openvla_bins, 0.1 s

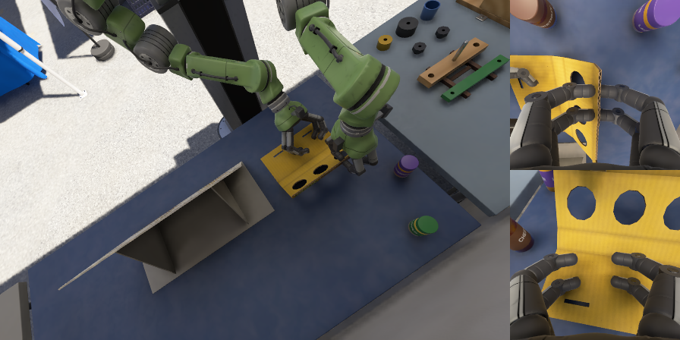R 171 -72 690, 64 71 30, -72 69 -9, 42, tips 18 -29 131, 18 29 131, -18 29 130, -18 -28 130. L 236 -28 582, 26 40 88, 51 72 -47, 0, tips 18 9 126, 18 -7 125, -18 -7 124, -18 9 126. Base. Camera 655, -23 -36 -90

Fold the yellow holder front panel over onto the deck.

128 128 128 128 128 128 85 128 128 128 128 128 128 128 128 128 128 127 128 128 128 127 129 128 128 0 128 128 128 128 128 128 128 128 128 128 128 128 128 128 128
